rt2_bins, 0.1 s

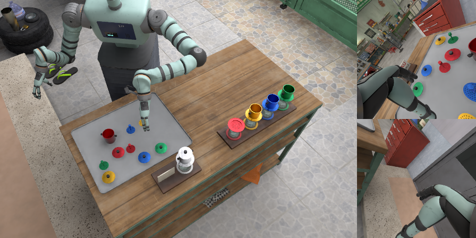R 425 -367 794, 0 0 -100, 94 -33 0, 81, tips 13 -10 103, 18 89 104, 3 90 105. L 607 232 878, -1 1 -100, -96 -27 1, 78, tips 12 7 104, 18 -84 106, 3 -84 105. Base. Camera 1320 473 1961, -57 -7 -82, -12 99 0

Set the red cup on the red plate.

0 128 128 128 128 128 128 0 128 128 128 128 128 128 128 128 128 135 105 125 128 128 119 8 128 128 128 128 128 128 128 128 128 128 128 128
